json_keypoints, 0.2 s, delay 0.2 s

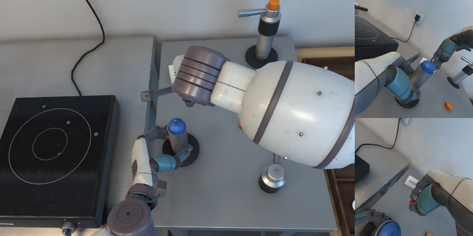R 904 314 106, 1 0 -100, 100 8 1, 8, tips 21 43 153, 30 74 155, 6 68 154. L 803 348 54, 57 -65 -50, -76 -65 -1, 37, tips 22 -28 153, 30 -85 155, 7 -86 155. Camera 488 292 703, 51 7 -86, -1 -100 -9
{"right": {"points": [903.2, 313.9, 225.9, 890.5, 312.8, 105.8, 918.1, 315.0, 106.0], "thumb": [21.2, 42.6, 153.3], "index": [29.8, 73.6, 154.9], "middle": [5.9, 67.9, 154.0]}, "left": {"points": [735.2, 426.9, 113.8, 781.6, 329.8, 53.5, 824.7, 367.0, 53.8], "thumb": [22.2, -28.2, 153.0], "index": [30.0, -85.0, 154.6], "middle": [6.6, -86.2, 154.6]}}

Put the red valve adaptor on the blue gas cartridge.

{"right": {"points": [845.8, 332.5, 300.3, 836.0, 331.4, 180.3, 855.9, 333.1, 180.3], "thumb": [23.2, 51.6, 150.3], "index": [29.7, 65.7, 152.0], "middle": [5.9, 65.9, 153.0]}, "left": {"points": [735.4, 426.8, 113.8, 787.6, 334.6, 53.6, 819.3, 362.0, 53.8], "thumb": [26.0, -58.3, 144.9], "index": [29.8, -65.9, 149.3], "middle": [6.2, -75.1, 151.4]}}
